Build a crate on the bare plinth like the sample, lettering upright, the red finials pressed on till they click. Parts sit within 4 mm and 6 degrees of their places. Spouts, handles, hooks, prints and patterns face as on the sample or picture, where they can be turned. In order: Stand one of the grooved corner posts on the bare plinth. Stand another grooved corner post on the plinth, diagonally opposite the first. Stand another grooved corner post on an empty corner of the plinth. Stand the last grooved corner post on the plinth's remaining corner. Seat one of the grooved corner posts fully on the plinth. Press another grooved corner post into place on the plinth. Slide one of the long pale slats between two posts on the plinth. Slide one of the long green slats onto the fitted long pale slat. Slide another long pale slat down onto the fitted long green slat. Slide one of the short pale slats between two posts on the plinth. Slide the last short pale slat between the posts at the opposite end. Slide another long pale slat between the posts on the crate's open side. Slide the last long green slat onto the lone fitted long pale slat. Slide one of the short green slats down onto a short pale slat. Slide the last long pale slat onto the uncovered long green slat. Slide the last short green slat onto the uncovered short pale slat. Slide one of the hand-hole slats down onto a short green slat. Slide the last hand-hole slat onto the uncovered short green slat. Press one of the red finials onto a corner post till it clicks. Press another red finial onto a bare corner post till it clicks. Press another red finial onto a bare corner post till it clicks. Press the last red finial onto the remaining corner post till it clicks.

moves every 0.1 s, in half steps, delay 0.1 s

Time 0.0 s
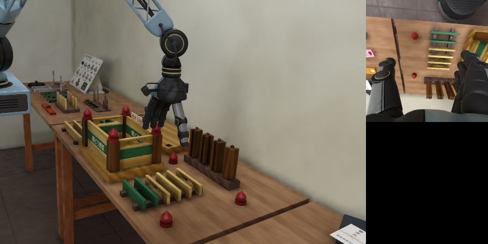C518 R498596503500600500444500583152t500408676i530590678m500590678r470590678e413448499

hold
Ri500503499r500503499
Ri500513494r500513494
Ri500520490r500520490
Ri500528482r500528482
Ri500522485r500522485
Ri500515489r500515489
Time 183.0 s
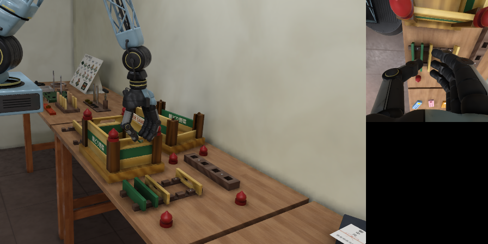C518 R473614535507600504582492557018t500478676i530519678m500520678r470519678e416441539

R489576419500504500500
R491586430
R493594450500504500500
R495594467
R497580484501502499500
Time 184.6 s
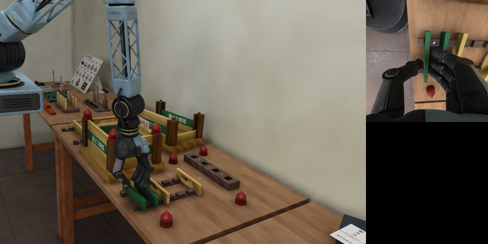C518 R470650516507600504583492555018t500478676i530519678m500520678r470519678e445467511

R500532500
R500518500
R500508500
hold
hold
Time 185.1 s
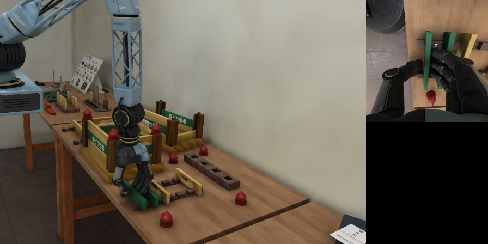C518 R470657516507600504583492555018t500478676i530519678m500520678r470519678e449473509

Rt500502500i500497500m500498500r500498500
Rt500505500i500494500m500495500r500494500
hold
Rt500505500i500494500m500495500r500494500
Rt500500499i500498500m500495500r500499500
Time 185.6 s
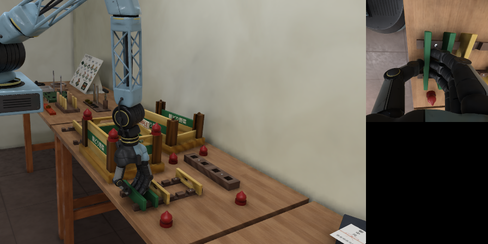C518 R470657516507600504583492555011t500481676i530515679m500516678r470515679e449473509

Rt500500499i500499499m500498500
Rt500510496i500494497m500496498r500494497
Rt500520492i500490496m500492496r500489496
Rt500526488i500486495m500489495r500486495
hold
Ri500486494m500488495r500486494
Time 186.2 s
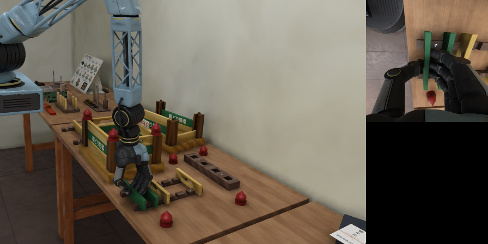C518 R470657516507600504583492555007t500483675i530513678m500514678r470514678e449473509

hold
hold
R500486500
R500470500
R499442501
R498420504500502500500
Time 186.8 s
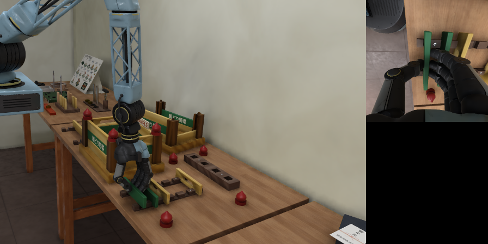C518 R470653516507600504583492555007t500483675i530513678m500513678r470513678e447471510

R499398511500506500500
R497392521500510500500
R498392534500516500500
R499398547499520501500
R500406562500522503500
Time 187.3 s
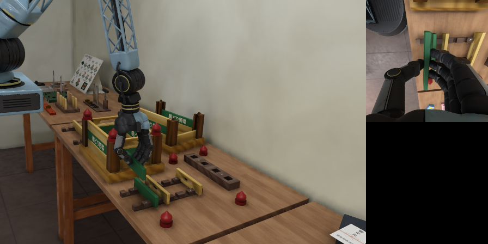C518 R470627521509600504588491547007t500483675i530513678m500513678r470513678e429450521

R500414575501522501500e422446575
R498424585500522500500e428456554
R498434591500522500500e434466543
R499446600499522501500e446476538
R500454605500522500500e457482530
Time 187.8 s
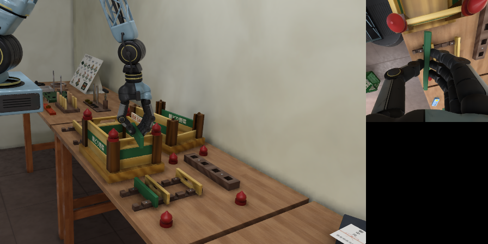C518 R470607542509600502595491529007t500483675i530513678m500513678r470513678e409437539

R499462606500522500500e470488527
R499470606501522501500e480492529
R497478607501522501500e485498540
R500482608501520499500
R497486610501520499500
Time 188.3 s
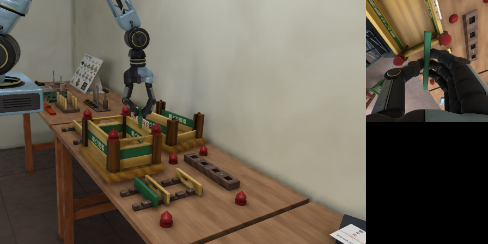C518 R470598570509600500599491510007t500483675i530513678m500513678r470513678e402434548

R498488612501522499500
R498494615501522501500
R498496615500522500500
R498500615501522499500
R498500615501522499500
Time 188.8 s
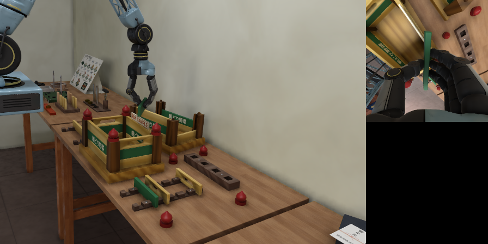C518 R470596599509600498599491491007t500483675i530513678m500513678r470513678e400436564

R498504615501522499500
R498504615500522500500
R498506615501520499500
R498506615501520499500
R498506615501522499500
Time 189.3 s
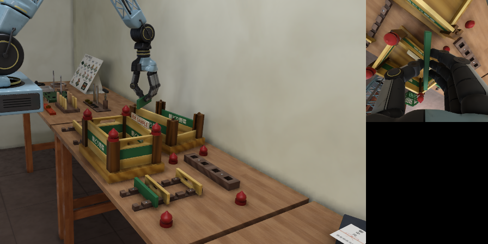C518 R469597628509600497595490472007t500483675i530513678m500513678r470513678e399443582

R498506615501522499500
R498508615501522499500
R497508613500522500500
R498510615500522500500
R498510615501522499500e502552565
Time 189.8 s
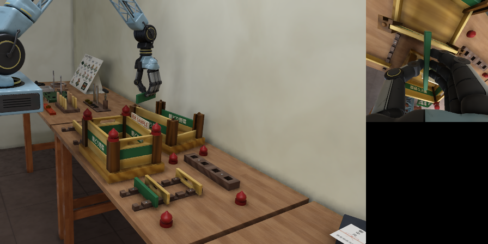C518 R469599658509599495588490453007t500483675i530513678m500513678r470513678e398453601

R500512613501522499500
R500512613501520499500
R498516615501520499500
R498518612501520499500
R499522606501518499500
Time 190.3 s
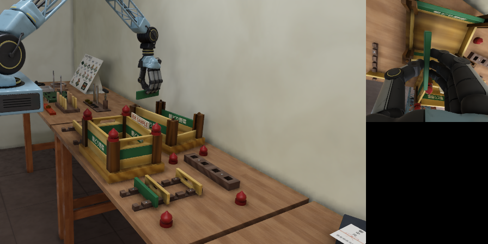C518 R469603690508599493576489436007t500483675i530513678m500513678r470513678e399472621

R499528600501514499500
R499536574501508499500
R499542541501504499500
R501534513
R501522501
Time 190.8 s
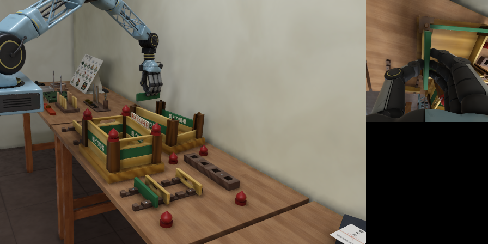C518 R469611707508599492571489430007t500483675i530513678m500513678r470513678e399487631

R500512497
hold
hold
hold
hold
hold
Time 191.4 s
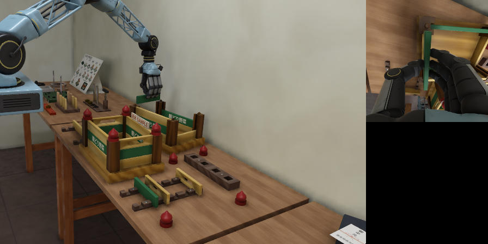C518 R469613706509599493571489430007t500483675i530513678m500513678r470513678e400488632

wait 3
R501504499500502503500
R500512497
R501526499501502501500
R500534500
R499524499
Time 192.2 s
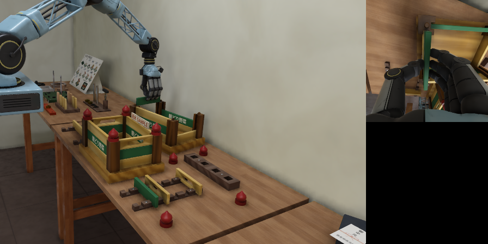C518 R469617706507600494570490430007t500483675i530513678m500513678r470513678e401490632

hold
hold
R500498500
R500502500
R500512500
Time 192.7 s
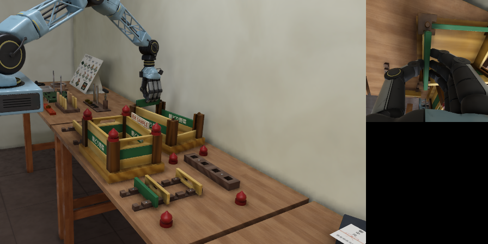C518 R469619706507600494570490429007t500483675i530513678m500513678r470513678e401491633

R500528500
R500554500
R500572500
R500570500
R500556500
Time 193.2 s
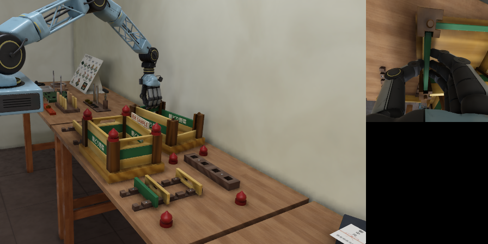C518 R469631706507600493570490430007t500483675i530513678m500513678r470513678e403497636

R500538500
R500522500t500518492i500490496m500490496r500490496
R500510500t500506498i500497499m500497499r500496499
Rt500499500i500501500m500501500r500501500
hold
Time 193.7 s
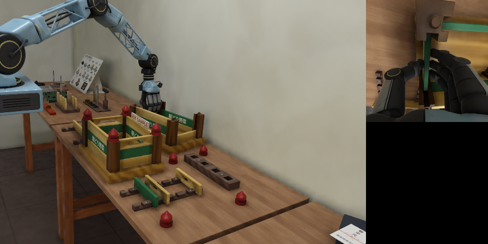C518 R469638707507600494570490430008t500483675i530514678m500514678r470514678e404502637

Rt500499500m500501500r500501500
Rt500499500i500501500m500501500
Rm500501500r500501500
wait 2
R500486500t500498500i500502500m500502500r500502500
R500468500
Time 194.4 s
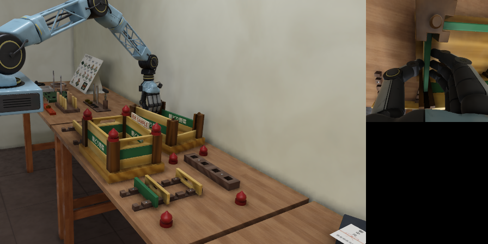C518 R469638706507600494570490430012t500480676i530516679m500516678r470516678e404503638

R496440498500498500500m500502500r500502500
R489422497500496500500i500503500m500502500r500502500
R472414493500488500500
R451424487500478500500
R429444483499468501500m500501500
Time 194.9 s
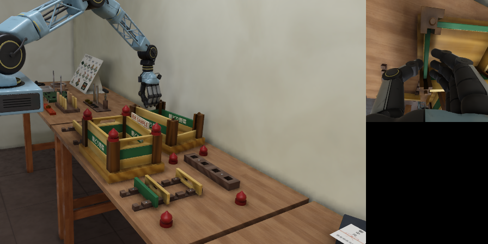C518 R466624706508600494573491432017t500479676i530519679m500519678r470519679e400492634

R413466481499462501500
R405490478499460501500
R404504476500460500500e466450477
R404514476500460500500e470460481
R405520478499460501500e471468486
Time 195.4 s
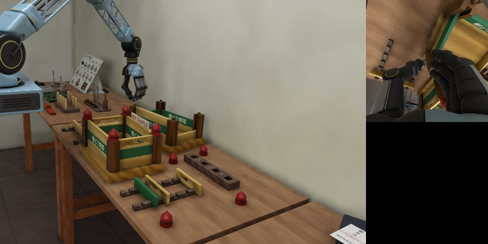C518 R445616701509600497591490459017t500479676i530519679m500519678r470519679e390475627

R405526478499460501500
R406530477499462501500
R409532477499462501500
R411532478500460500500
R411534478500460500500
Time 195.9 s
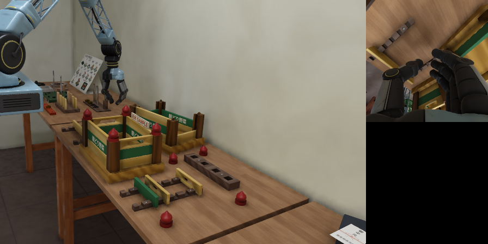C518 R421623696510600500599490493017t500479676i530519679m500519678r470519679e382468625

R408536478500460500500
R409536477499460501500
R411538478499460501500
R413538478501462501500
R412540477501462501500
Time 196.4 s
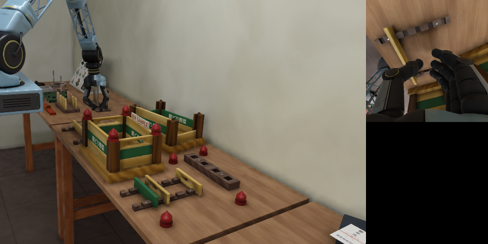C518 R397633691509600503595490529017t500479676i530519679m500519678r470519679e374468627

R413542478500466500500
R419546482499472501500
R438546485499482501500
R464542490500490500500
R485530495
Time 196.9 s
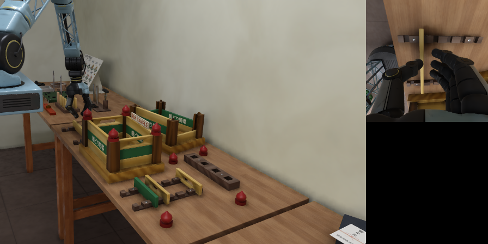C518 R376645686508600505584491554017t500479676i530520679m500519678r470519679e364473633

R493520498
R500508500
R501504499
hold
hold
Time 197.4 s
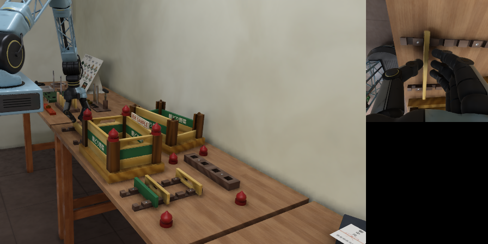C518 R375649686508600505583491555017t500478676i530520679m500519678r470519679e363475634

R501510499
R501522499500502500500
R500534500
R500536503
R500530500
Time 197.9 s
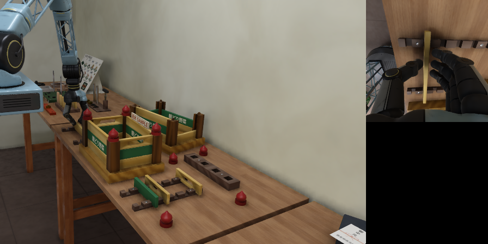C518 R375654686508600505584491554017t500479676i530520679m500519678r470519679e363478636

R501520499
R501508499
hold
hold
Rt500503500i500495500m500496500r500495500
Rt500505500i500494500m500495500r500494500
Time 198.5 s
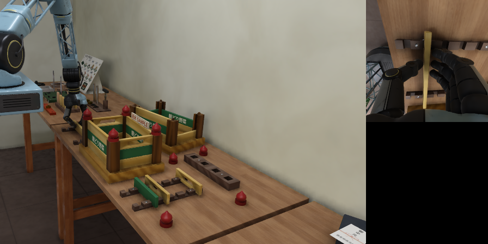C518 R375657686508600505584491554017t500479676i530519679m500519678r470519679e362481639

Ri500494499m500495500r500494499
Rt500505500i500493499m500495500r500494499
Rt500499500i500498500m500495500r500499500
Rt500505498i500497499m500498499r500497499
Rt500514494i500493497m500494497r500493497
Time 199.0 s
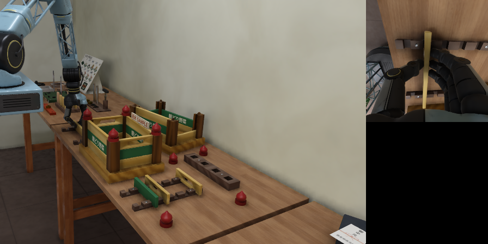C518 R375657686508600505584491554010t500480677i530514679m500514679r470514679e362481639

Rt500524489i500489495m500490495r500488495
Rt500525488i500488495m500488495r500487495
Ri500487494r500487494
Rr500486494
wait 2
R500486500
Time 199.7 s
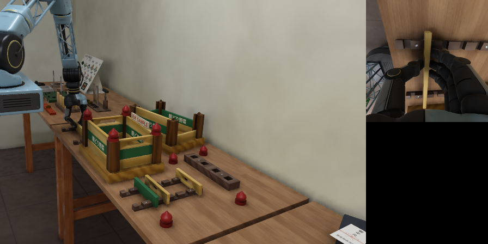C518 R375657686508600505584491554007t500483675i530513678m500513678r470513678e362481639

R500470500
R503442500e514456468
R507420502e519442456
R518402508500498500500e526434445
R529396511e530436444
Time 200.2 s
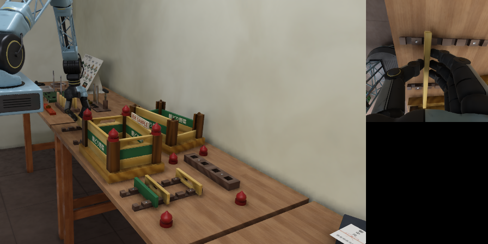C518 R376645686508600505584490554007t500483675i530513678m500513678r470513678e364473633

R550402520499496501500e543446446
R564412526499494501500e549458453
R581426530500494500500e554474462
R588436532500494500500e557484470
R596448532500496500500e559496476
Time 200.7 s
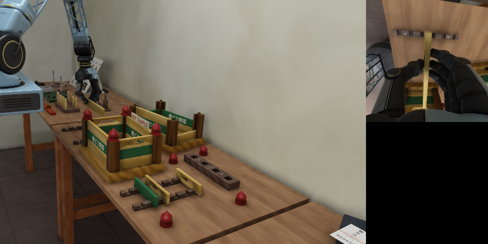C518 R391622692508600506581490557007t500483675i530513678m500513678r470513678e375461620

R600456534499496499500e560504483
R606466531499494499500e559512488
R606472528500494500500
R609478526500496500500
R609480526500496500500
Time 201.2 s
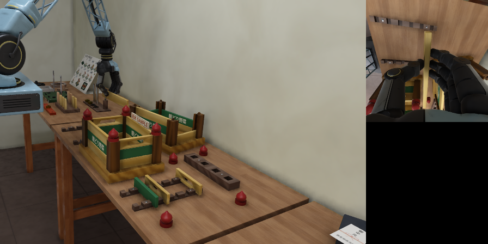C518 R417612699507600505579491561007t500483675i530513678m500513678r470513678e390462616

R609486523501494499500
R611488521501494499500
R612490517501494499500
R614492516
R613494512501496499500
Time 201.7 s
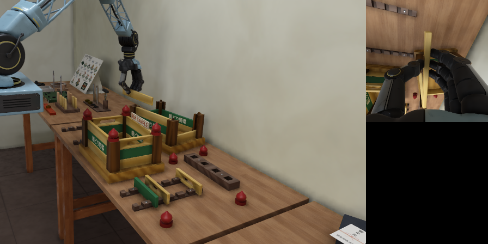C518 R446609704507600506575491565007t500483675i530513678m500513678r470513678e405469615

R613494512501494499500
R614494507500494500500
R614496505500496500500
R615498502501496499500
R613498500500494497500
